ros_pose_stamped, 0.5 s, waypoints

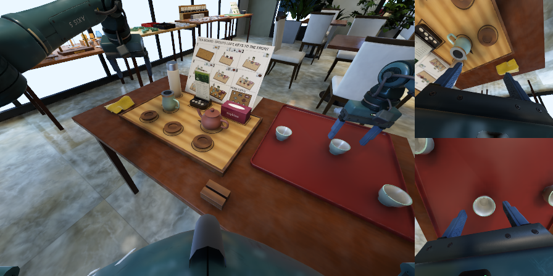R 486 -465 832, 0 1 -100, 33 94 1, 81. L 682 263 974, 34 6 -94, -18 98 0, 94. Base. Head 0 43. Camera 112 0 1178, 73 0 -68, 0 -100 0
right_pose: {position: {x: 0.4864, y: -0.4649, z: 0.8319}, orientation: {x: -0.169, y: -0.986, z: -0.004, w: 0.003}}
right_gripper: {position: 0.0813}
left_pose: {position: {x: 0.6825, y: 0.2635, z: 0.9739}, orientation: {x: -0.090, y: 0.980, z: 0.016, w: 0.176}}
left_gripper: {position: 0.0943}
base: {forward: 0.0000, left: 0.0000, turn_left: 0.000}
head: {pan: 0.002, tilt: 0.749}

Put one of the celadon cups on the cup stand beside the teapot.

right_pose: {position: {x: 0.4941, y: -0.4673, z: 0.7933}, orientation: {x: -0.169, y: -0.986, z: -0.004, w: 0.003}}
left_pose: {position: {x: 0.6823, y: 0.2634, z: 0.9742}, orientation: {x: -0.090, y: 0.980, z: 0.016, w: 0.176}}
base: {forward: 0.0000, left: -0.0001, turn_left: 0.000}
head: {pan: -0.001, tilt: 0.747}
